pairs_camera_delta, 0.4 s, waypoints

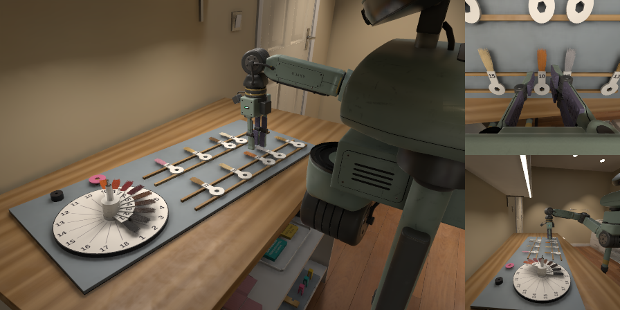R 72 -41 1079, 2 91 41, 66 -32 68, 30. Base. Camera 518, 3 -89 -45

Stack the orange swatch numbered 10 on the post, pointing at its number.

position x=-1 y=+31 z=+13 rotation rx=+0.2 ry=-0.3 rz=-0.3 | base forward=+0 left=+0 turn_left=+0.0
